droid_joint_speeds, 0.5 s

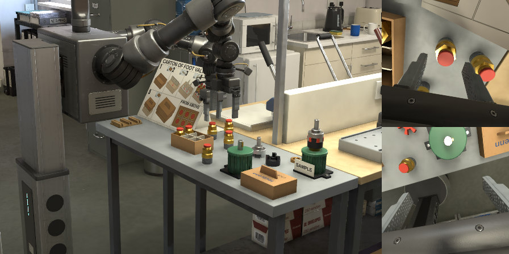R joints -39 140 38 129 -56 20 168, 420 -320 231, 0 0 -100, 0 -100 0, 110. L joints 97 -9 -117 49 -72 23 68, 622 24 96, -1 0 -100, 99 13 -1, 56. Torso joints 776. Base. Camera -751 -1868 754, 53 80 -29, 83 -55 1

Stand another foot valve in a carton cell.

[0.00, 0.00, 0.00, -0.01, 0.00, 0.00, 0.00, 0.00, -0.04, 0.01, 0.00, -0.01, 0.03, -0.03, 0.01, 0.49, 0.000, 0.000, 0.000, 0.000]
